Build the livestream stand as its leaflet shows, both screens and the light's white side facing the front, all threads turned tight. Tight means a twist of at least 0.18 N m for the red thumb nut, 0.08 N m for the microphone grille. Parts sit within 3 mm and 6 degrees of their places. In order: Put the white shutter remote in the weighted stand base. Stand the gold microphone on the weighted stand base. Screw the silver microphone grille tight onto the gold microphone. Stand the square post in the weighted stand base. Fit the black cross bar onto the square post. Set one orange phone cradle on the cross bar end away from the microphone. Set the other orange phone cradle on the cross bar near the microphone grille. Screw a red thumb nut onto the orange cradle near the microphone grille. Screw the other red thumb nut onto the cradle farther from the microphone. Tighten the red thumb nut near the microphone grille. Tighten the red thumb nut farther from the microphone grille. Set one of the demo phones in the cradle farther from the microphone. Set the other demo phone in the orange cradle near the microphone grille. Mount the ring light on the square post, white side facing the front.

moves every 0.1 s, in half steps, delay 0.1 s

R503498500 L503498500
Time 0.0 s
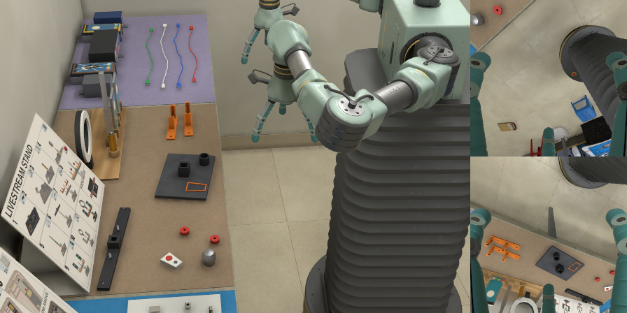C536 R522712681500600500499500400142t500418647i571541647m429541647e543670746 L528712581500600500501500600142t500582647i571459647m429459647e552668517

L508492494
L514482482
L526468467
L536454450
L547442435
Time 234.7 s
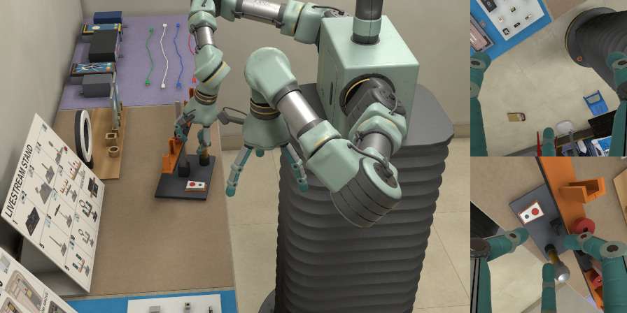C536 R468746615476597509455481587050t500464647i521516644m469518647e479666676 L512692507500600500492500600142t500582647i571459647m429459647e553664458

R473502500i516500503
R471502504i519503504
R468502503i520508505
R469502505i519510504
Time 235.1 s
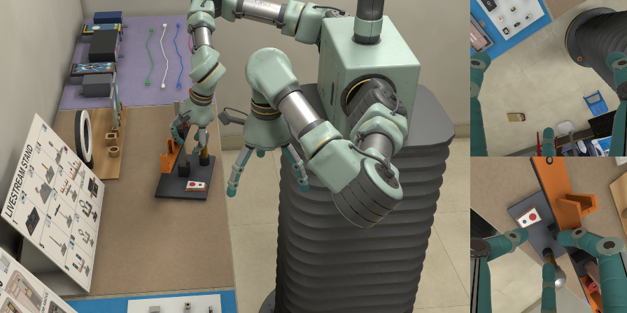C536 R465746614476597509455481587052t500464647i529507645m469518647e479666676 L513692506500600500492500600142t500582647i571459647m429459647e553663458

R480500502i506509501
Ri494504499
Ri491502499
Ri492499499
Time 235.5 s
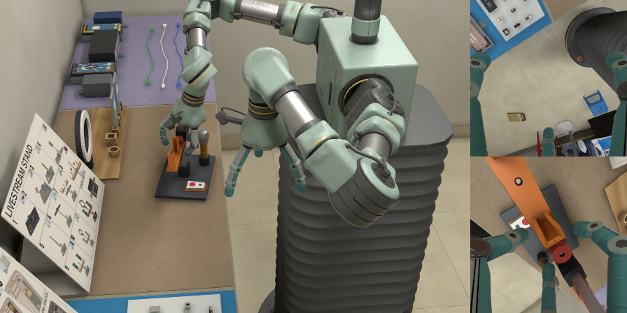C536 R461746614476597509455481587060t500464647i537519647m469518647e479666676 L512692507500600500492500600142t500582647i571459647m429459647e553663458

hold
hold
R511498509
R522498517
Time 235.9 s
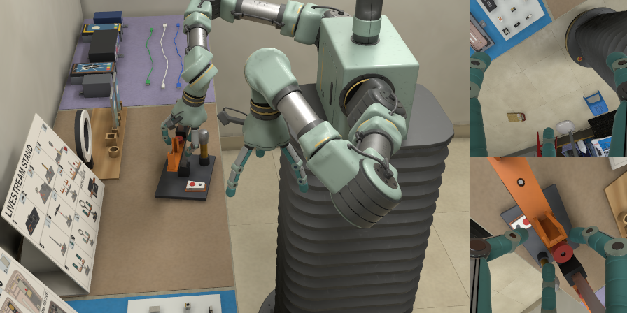C536 R461746614476597509455481587057t500464647i531518646m469518647e479666676 L512692506500600500492500600142t500582647i571459647m429459647e553663458

R526498523
R521496527
R516498526
R513498525i497501500
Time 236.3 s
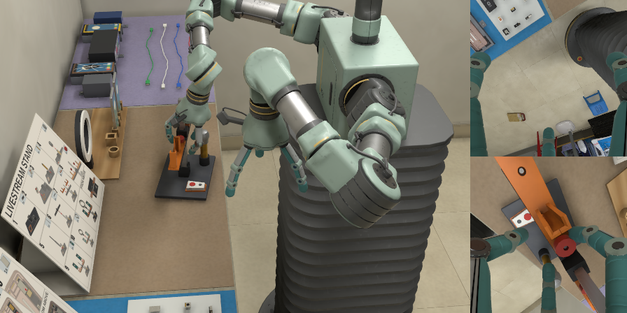C536 R464746617476597509455481587058t500464647i535517647m469518647e480666679 L512692506500600500492500600142t500582647i571459647m429459647e553663458

R518500522i495501500
R522498517i493501499
R527498510i491500499
R530498504i491499498
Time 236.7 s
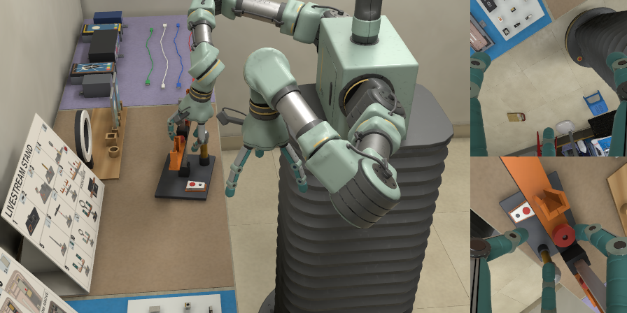C536 R466746620476597509455481587060t500464647i536521648m469518647e481666682 L512692507500600500492500600142t500582647i571459647m429459647e553663458

R528498498i491496498
R525498490i492494498
R514498485i497496499
R504498482i502498501
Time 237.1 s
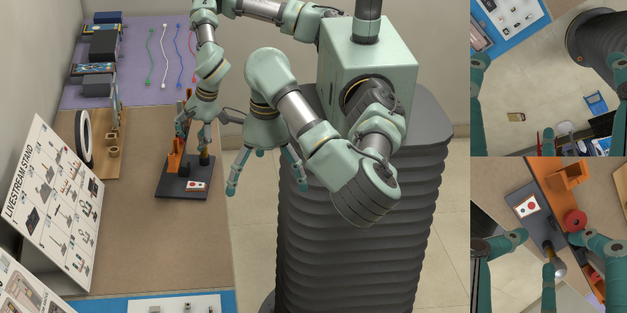C536 R470746619476597509455481587054t500464647i527518646m469518647e480666680 L512692507500600500492500600142t500582647i571459647m429459647e553664458

R494498482i504500501
R489498481i505500501
R484498482i506499501
R481498484i508499501
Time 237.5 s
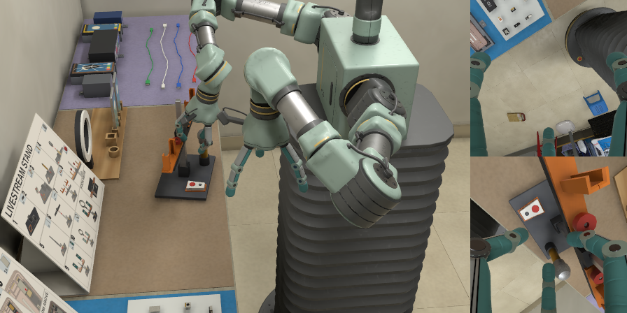C536 R469746617476597509455481587053t500464647i525519646m469518647e479666677 L512692507500600500492500600142t500582647i571459647m429459647e553663458

R477500489i510499502
R474500494i513500503
R470500499i517502503
R471502504i521503504
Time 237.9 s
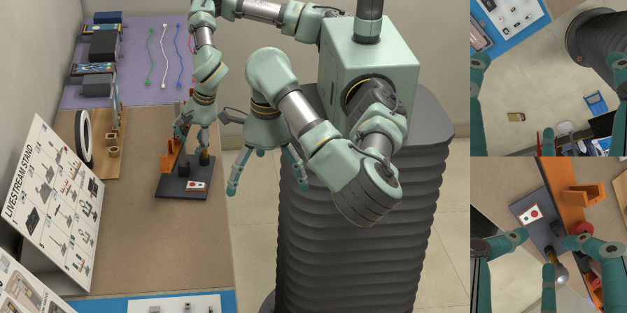C536 R467746615476597510456480587048t500464647i518516644m469518647e479666676 L513692506500600500492500600142t500582647i571459647m429459647e553664458

R477502509i525505505
R486504512i528506505
R494506519i529509505
R499506526i529513505
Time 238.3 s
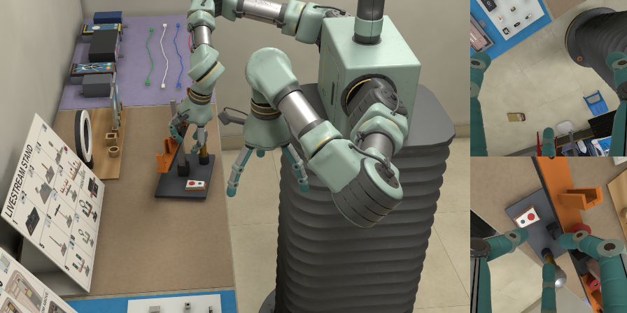C536 R465745615476597509455480587050t500464647i524509644m469518647e479666677 L513692506500600500492500600142t500582647i571459647m429459647e552663458

R502506530i527514504e506512525
R503506532i522517503
R508506529i516519502
R513506525i511521502
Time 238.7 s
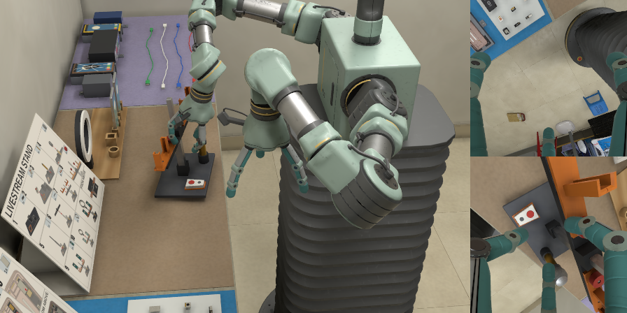C536 R466745618475596508454481586061t500464647i543506646m469518647e480666681 L512692506500600500492500600142t500582647i571459647m429459647e552663458

R517506520i507522502
R518504514i504523502
R519504509i501523502
R516500501i499522502
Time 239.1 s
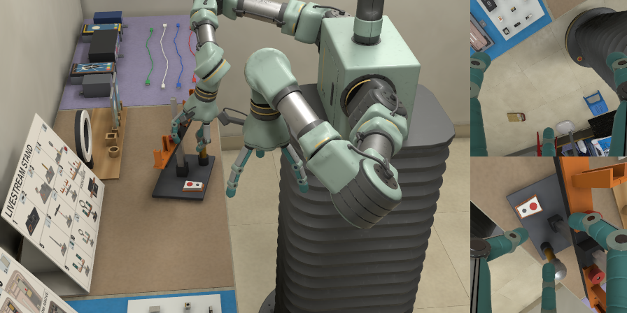C536 R469746619475597509453480586063t500464647i545514647m469518647e481667681 L512692506500600500492500600142t500582647i571459647m429459647e552663458

R511500492i498513501
R504498482i493502500
R498496480i489491499
R492496481i490488498
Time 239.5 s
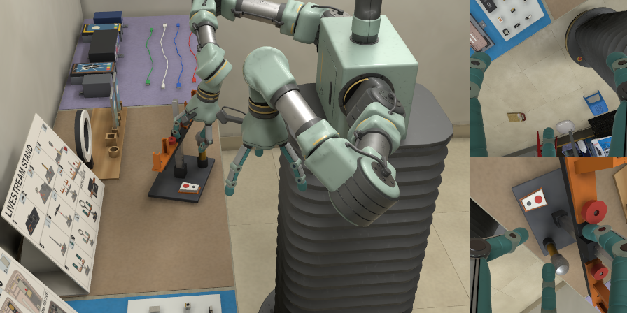C536 R470746618476597509455481587065t500464647i540529648m469518647e480667679 L512692507500600500492500600142t500582647i571459647m429459647e553663458

R487498485
R482498488
R481498494
R479498498
